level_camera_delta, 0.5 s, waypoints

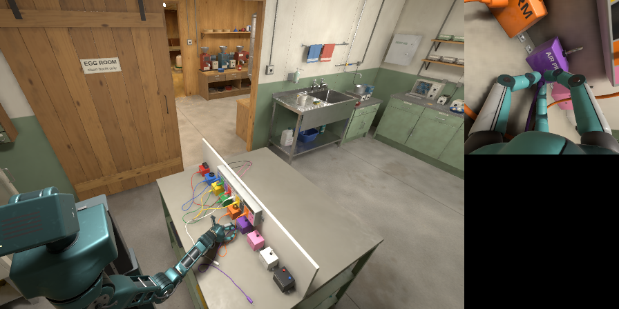R 45 1053 784, 82 31 47, 57 -48 -67, 6, tips 0 -10 150, 11 7 151, -10 6 151. Base. Camera 1943, 2 56 83, 100 -3 0

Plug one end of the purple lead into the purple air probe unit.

R508501504502500496527t500527481i465480468m536479466 B500500500
